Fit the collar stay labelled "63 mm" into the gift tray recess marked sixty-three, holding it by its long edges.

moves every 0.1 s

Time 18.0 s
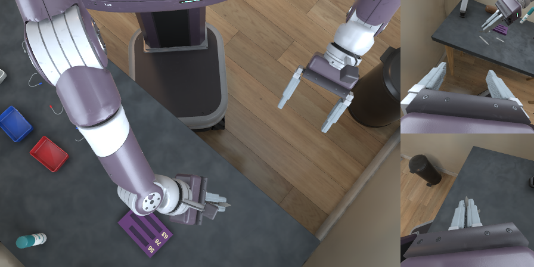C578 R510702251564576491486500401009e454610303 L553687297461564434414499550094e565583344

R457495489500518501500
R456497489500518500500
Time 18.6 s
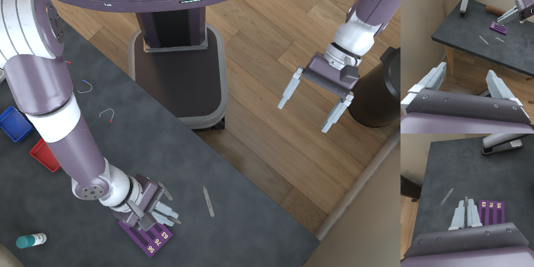C578 R481701243554577465445500416009e441604307 L553687297461564434414499550094e565583344

R469506492500517500500
R475508493500515500500
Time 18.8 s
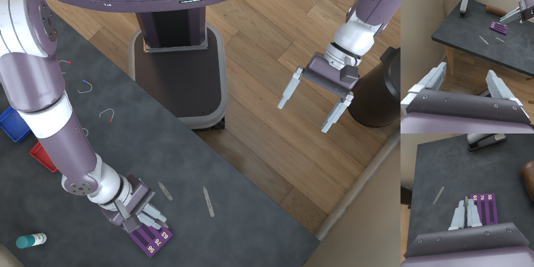C578 R476702241550577460438500422009e439604308 L553687297461564434414499550094e565583344

R484510496500511501500
R492511499500507501500
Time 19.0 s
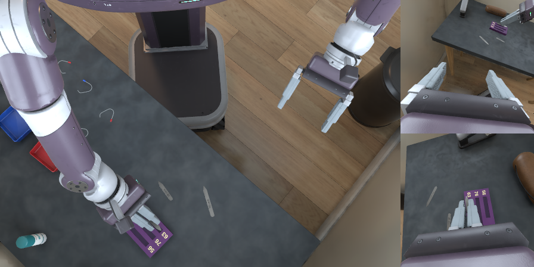C578 R472705240546577456430500428009e438606308 L553687297461564434414499550094e565583344

R497509500500504500500
R499507501
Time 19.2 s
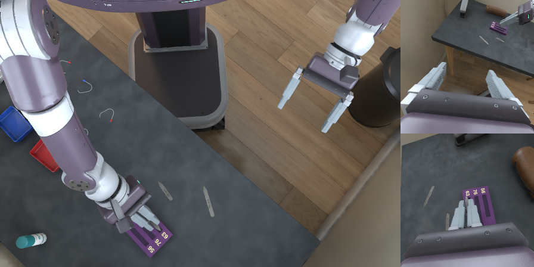C578 R472707240545577455429501430009e438608309 L553687297461564434414499550094e565583344

R499505500
R499505501
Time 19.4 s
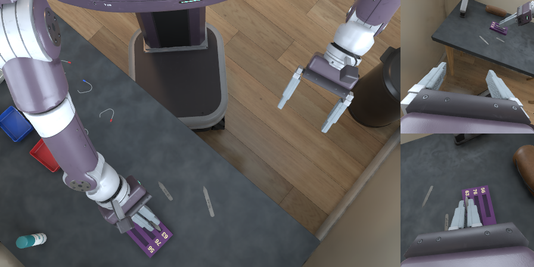C578 R472709240545577455429500430009e438609309 L553687297461564434414499550094e565583344

R499504501
R500502500
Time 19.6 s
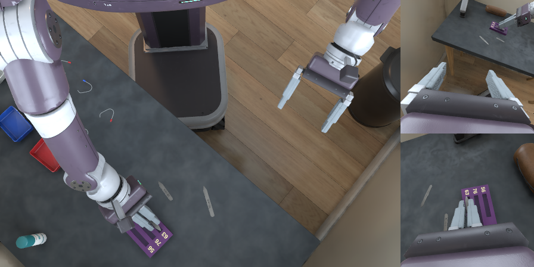C578 R472710240545577455429500430009e438610308 L553687297461564434414499550094e565583344

R500501501
R499501501
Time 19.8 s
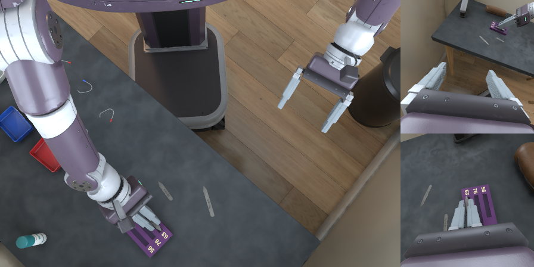C578 R472710240545577455429500430009e438610308 L553687297461564434413499550094e565583344

hold
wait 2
R499500501
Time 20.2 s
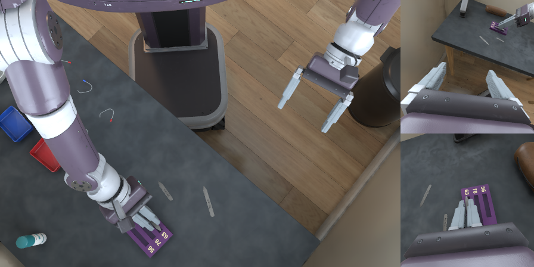C578 R472710240545577455429500430009e438611308 L553687297461564434413499550094e565583344

R498502500
R498503500
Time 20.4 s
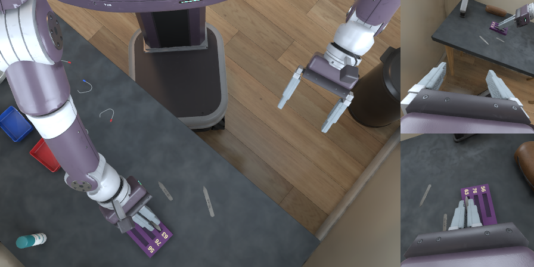C578 R471711240545577455429500430009e438611308 L553687297461564434414499550094e565583344

R498503500
hold
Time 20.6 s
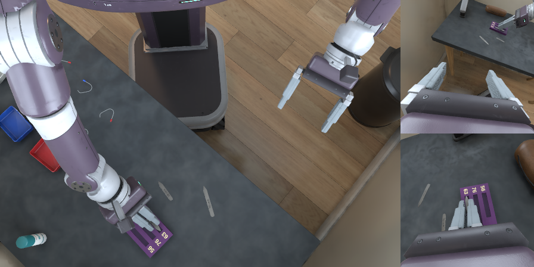C578 R471712240545577455429500430009e438612308 L553687297461564434414499550094e565583344

R499500500
R500500501
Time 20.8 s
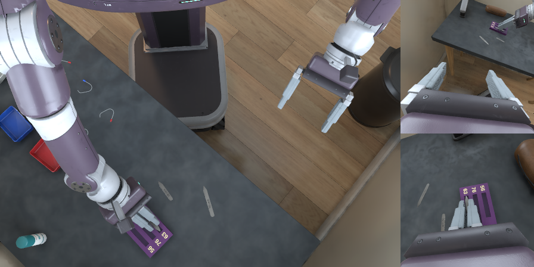C578 R471712240545577455429500430009e438612308 L553687297461564434414499550094e565583344

R500500501
hold
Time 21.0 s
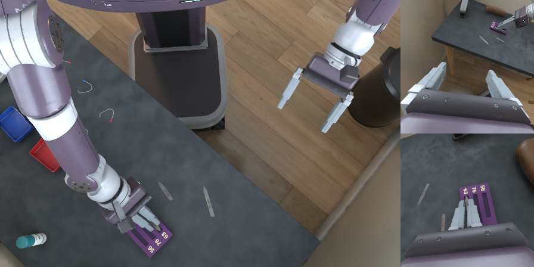C578 R471712240545577455429500430009e438613308 L553687297461564434414499550094e565583344

hold
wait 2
R499499501500501500509
